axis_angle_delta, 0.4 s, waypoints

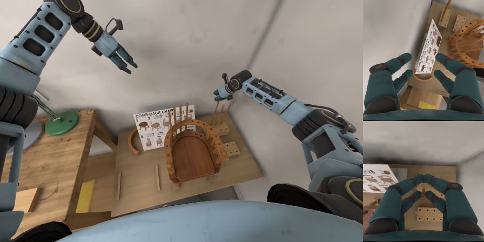R 644 -316 374, 48 6 -88, 13 -99 0, 0, tips 19 -6 131, 19 7 131, -19 11 130, -19 -12 131. L 646 140 616, 17 -45 -88, -93 -37 0, 42, tips 18 29 131, 19 -29 131, -19 -29 131, -19 29 131. Base. Head -8 54. Camera 127 -11 895, 57 -8 -81, -14 -99 0

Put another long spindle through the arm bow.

right position: -1.4 2.2 14.0; rotation: 0.02 0.00 1.00 2.4; thumb: 0.0 0.3 -0.1; index: 0.0 -0.3 -0.2; middle: 0.0 -0.5 -0.2; ring: 0.0 0.5 -0.2
left position: 0.0 0.0 0.0; rotation: -0.60 -0.80 0.04 0.1; gripper: 4.2; thumb: 0.0 0.1 0.0; index: 0.0 0.0 0.0; middle: 0.0 -0.1 0.0; ring: 0.0 0.0 0.0
base: 0.0 0.0 0.0
